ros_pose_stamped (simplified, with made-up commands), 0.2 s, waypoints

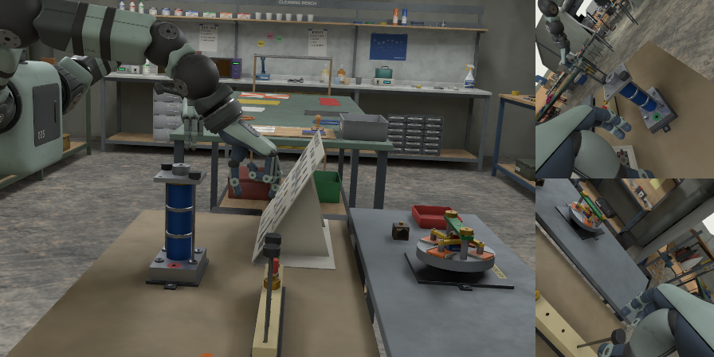R 613 -364 268, 0 1 -100, 100 -1 0, 27, tips 13 12 104, 12 67 105, 6 37 62, -8 34 55. L 412 172 251, 0 0 -100, -26 97 0, 52, tips 12 -7 105, 20 -71 105, 5 -71 105, -9 -34 55. Base. Camera 677 -1355 502, -4 98 -21, 100 5 4
right_pose: {position: {x: 0.6129, y: -0.3640, z: 0.2681}, orientation: {x: -0.710, y: -0.704, z: -0.001, w: 0.004}}
right_gripper: {position: 0.0268}
right_thumb: {thumb_x: 0.0127, thumb_y: 0.0124, thumb_z: 0.1042}
right_index: {index_x: 0.0123, index_y: 0.0669, index_z: 0.1050}
right_middle: {middle_x: 0.0055, middle_y: 0.0368, middle_z: 0.0620}
right_ring: {ring_x: -0.0081, ring_y: 0.0339, ring_z: 0.0552}
left_pose: {position: {x: 0.4124, y: 0.1724, z: 0.2512}, orientation: {x: -0.131, y: 0.991, z: 0.002, w: 0.000}}
left_gripper: {position: 0.0516}
left_thumb: {thumb_x: 0.0123, thumb_y: -0.0069, thumb_z: 0.1047}
left_index: {index_x: 0.0201, index_y: -0.0711, index_z: 0.1054}
left_middle: {middle_x: 0.0049, middle_y: -0.0713, middle_z: 0.1054}
left_ring: {ring_x: -0.0088, ring_y: -0.0336, ring_z: 0.0550}
base: {forward: 0.0000, left: 0.0000, turn_left: 0.000}

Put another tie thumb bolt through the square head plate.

right_pose: {position: {x: 0.6342, y: -0.3971, z: 0.2504}, orientation: {x: -0.710, y: -0.704, z: -0.002, w: 0.002}}
right_gripper: {position: 0.0267}
right_thumb: {thumb_x: 0.0128, thumb_y: 0.0122, thumb_z: 0.1042}
right_index: {index_x: 0.0122, index_y: 0.0671, index_z: 0.1050}
right_middle: {middle_x: 0.0055, middle_y: 0.0369, middle_z: 0.0613}
right_ring: {ring_x: -0.0081, ring_y: 0.0340, ring_z: 0.0544}
left_pose: {position: {x: 0.4124, y: 0.1724, z: 0.2511}, orientation: {x: -0.131, y: 0.991, z: 0.002, w: 0.000}}
left_gripper: {position: 0.0520}
left_thumb: {thumb_x: 0.0125, thumb_y: -0.0065, thumb_z: 0.1047}
left_index: {index_x: 0.0200, index_y: -0.0716, index_z: 0.1054}
left_middle: {middle_x: 0.0049, middle_y: -0.0721, middle_z: 0.1054}
base: {forward: 0.0000, left: -0.0001, turn_left: 0.000}
